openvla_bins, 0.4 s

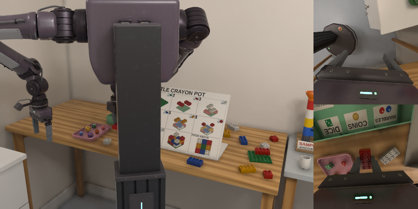R -205 103 1656, -1 95 32, 86 17 -49, 30. L -478 126 1307, -1 95 31, -70 -22 68, 110. Base. Camera 663, 1 -95 -31

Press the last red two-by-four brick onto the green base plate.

129 108 121 128 128 128 47 128 128 128 128 128 128 255 128 128 128
